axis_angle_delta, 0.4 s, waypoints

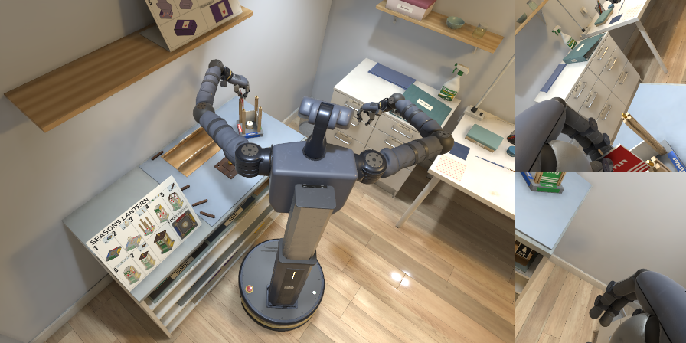R 560 -350 244, 0 0 -100, 71 71 0, 24, tips 15 27 125, 23 67 125, 6 66 125, -10 40 66, -22 39 60. L 653 289 285, 4 -12 -99, -23 96 -13, 0, tips 15 -42 123, 23 -53 125, 6 -52 125, -10 -43 56, -22 -42 51. Base. Camera -703 203 1415, 61 -1 -79, 4 -100 4

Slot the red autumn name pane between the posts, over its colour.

right position: 0.0 0.0 0.0; thumb: 0.0 0.0 0.0; index: 0.1 0.1 0.0; middle: 0.0 0.0 0.0; ring: 0.0 0.0 -0.1; little: 0.0 0.0 0.0
left position: 0.0 0.0 -0.8; thumb: 0.1 -2.2 -0.9; index: -0.3 1.2 -0.5; middle: -0.1 1.4 -0.8; ring: 0.0 0.0 0.0; little: 0.1 0.1 0.1
base: 0.0 0.0 0.0
